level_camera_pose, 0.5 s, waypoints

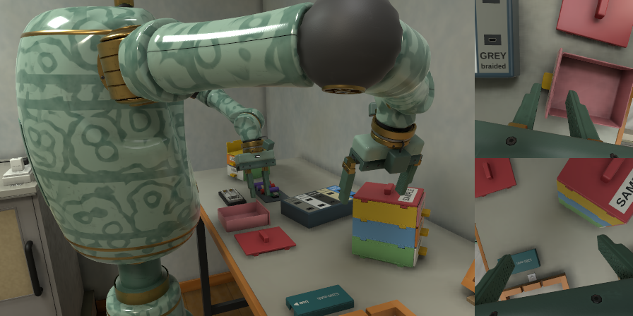R 243 254 656, -7 94 34, 97 -1 23, 110. L 46 378 1019, 10 95 -29, -96 1 -29, 33. Base. Camera 454, -1 25 97, 100 6 0
R561563414493594534597499523110 L511594505510595471404501471033 B500500500

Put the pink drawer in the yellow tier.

L512605503509595470404500471033
